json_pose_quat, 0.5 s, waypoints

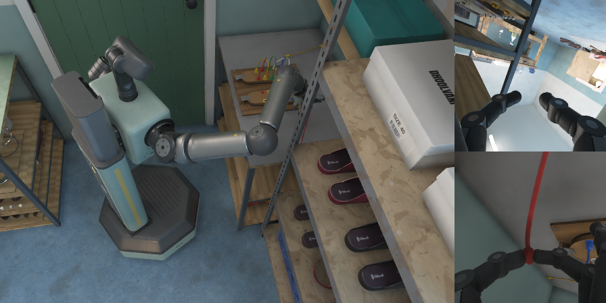R 687 -379 933, 61 -11 -79, -47 75 -47, 6, tips 0 -14 130, 23 79 145, 0 10 132, -23 89 140. L -82 305 407, -99 -9 -7, 11 -95 -30, 21, tips 0 20 145, 23 -101 130, 0 -19 147, -23 -102 129. Base. Camera -275 -877 2089, 38 39 -84, 76 -65 4
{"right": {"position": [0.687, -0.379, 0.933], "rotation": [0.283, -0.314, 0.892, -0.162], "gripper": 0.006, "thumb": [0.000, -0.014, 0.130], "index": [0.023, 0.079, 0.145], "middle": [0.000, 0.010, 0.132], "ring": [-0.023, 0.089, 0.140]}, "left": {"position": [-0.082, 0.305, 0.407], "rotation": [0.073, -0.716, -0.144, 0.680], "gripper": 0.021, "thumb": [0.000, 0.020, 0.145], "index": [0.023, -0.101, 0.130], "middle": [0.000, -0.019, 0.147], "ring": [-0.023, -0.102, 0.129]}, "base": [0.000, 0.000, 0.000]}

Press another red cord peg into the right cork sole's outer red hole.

{"right": {"position": [0.665, -0.339, 0.951], "rotation": [0.293, -0.608, 0.685, -0.275], "gripper": 0.000, "thumb": [0.000, 0.011, 0.108], "index": [0.023, 0.078, 0.145], "middle": [0.000, -0.025, 0.095], "ring": [-0.023, 0.089, 0.141]}, "left": {"position": [-0.082, 0.306, 0.407], "index": [0.023, -0.103, 0.129], "middle": [0.000, -0.018, 0.147]}}
